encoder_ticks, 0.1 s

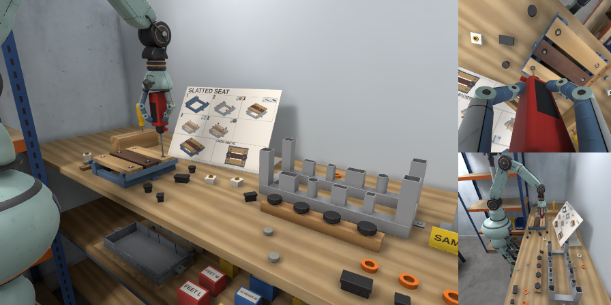R joints -1 20 110 3 46 -96, 449 15 189, -1 4 -100, -7 100 4, 39, tips 0 -25 144, 25 15 145, -25 15 145. Torso joints 307. Base. Camera -114 -726 354, 74 60 -30, 62 -78 -2
2041,2273,3296,2083,2567,960,39,0,-25,144,25,15,145,-25,15,145,307,0,0,2048

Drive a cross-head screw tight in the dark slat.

2041,2269,3296,2083,2571,961,25,0,14,118,-24,-12,99,23,-13,99,307,0,0,2048
